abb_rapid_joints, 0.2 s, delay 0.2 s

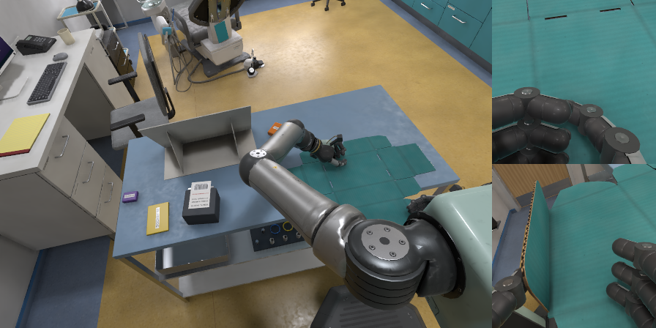R joints 56 75 -111 128 -10 19 135, 268 -94 43, -2 91 -41, 97 -8 -23, 72, tips 0 -47 145, 23 42 146, 0 42 146, -23 38 146. L joints 74 32 -100 71 -42 36 121, 571 39 17, -14 -75 -65, -97 24 -6, 0, tips 0 -4 143, 23 -11 108, 0 -11 108, -23 -11 108. Torso joints 779. Base. Camera -44 410 893, 62 1 -78, -14 -98 -13
T_ROB_R: MoveAbsJ [56.1,75.5,-111.3,128.0,-10.2,19.0,135.5], vmax, fine, tool0;
T_ROB_R: g_MoveTo 71.7;
T_ROB_R: Set_thumb [0.0,-47.0,144.9];
T_ROB_R: Set_index [23.0,42.5,146.4];
T_ROB_R: Set_middle [0.0,42.5,146.4];
T_ROB_R: Set_ring [-23.0,37.7,146.4];
T_ROB_L: MoveAbsJ [74.1,31.7,-100.0,70.9,-41.7,36.2,121.1], vmax, fine, tool0;
T_ROB_L: g_MoveTo 0.0;
T_ROB_L: Set_thumb [0.0,-3.6,143.5];
T_ROB_L: Set_index [23.0,-11.2,108.1];
T_ROB_L: Set_middle [0.0,-10.9,108.1];
T_ROB_L: Set_ring [-23.0,-10.8,108.4];
Set_torso [779.0];
Set_base [0.0,0.0,0.0];

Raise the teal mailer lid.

T_ROB_R: MoveAbsJ [56.5,74.7,-110.7,127.1,-10.4,19.1,136.2], vmax, fine, tool0;
T_ROB_R: g_MoveTo 56.7;
T_ROB_R: Set_thumb [0.0,-40.4,144.9];
T_ROB_R: Set_index [23.0,42.8,146.4];
T_ROB_R: Set_middle [0.0,42.8,146.4];
T_ROB_R: Set_ring [-23.0,50.5,146.5];
T_ROB_L: MoveAbsJ [73.6,30.9,-100.6,69.7,-41.8,36.0,121.1], vmax, fine, tool0;
T_ROB_L: Set_thumb [0.0,6.8,149.0];
T_ROB_L: Set_index [23.0,-11.0,107.8];
T_ROB_L: Set_middle [0.0,-11.4,107.8];
T_ROB_L: Set_ring [-23.0,-10.8,108.8];
Set_torso [778.1];
